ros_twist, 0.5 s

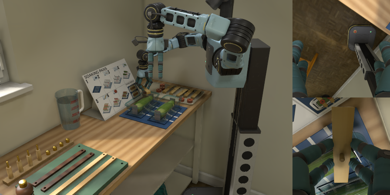R 476 -333 115, 0 0 -100, -85 -52 0, 21, tips 19 -17 130, 19 20 131, -19 19 131, -19 -18 130. L 385 339 465, 0 0 -100, 0 -100 0, 112, tips 19 66 131, 19 -66 131, -19 -66 131, -19 66 131. Base. Camera 367 1406 824, 5 -91 -41, -100 -5 -2

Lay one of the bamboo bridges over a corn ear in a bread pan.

right_twist: {linear: {x: 0.037, y: 0.203, z: 0.000}, angular: {x: 0.00, y: 0.00, z: 0.71}}
right_gripper: {position: 0.006}
right_thumb: {thumb_x: 0.000, thumb_y: 0.000, thumb_z: 0.000}
right_index: {index_x: 0.000, index_y: 0.000, index_z: 0.000}
right_middle: {middle_x: 0.000, middle_y: 0.000, middle_z: 0.000}
right_ring: {ring_x: 0.000, ring_y: 0.000, ring_z: 0.000}
left_twist: {linear: {x: 0.000, y: 0.001, z: 0.000}, angular: {x: 0.00, y: 0.00, z: 0.00}}
left_gripper: {position: 0.112}
left_thumb: {thumb_x: 0.000, thumb_y: 0.000, thumb_z: 0.000}
left_index: {index_x: 0.000, index_y: 0.000, index_z: 0.000}
left_middle: {middle_x: 0.000, middle_y: 0.000, middle_z: 0.000}
left_ring: {ring_x: 0.000, ring_y: 0.000, ring_z: 0.000}
cmd_vel: {linear: {x: 0.000, y: 0.000}, angular: {z: 0.000}}
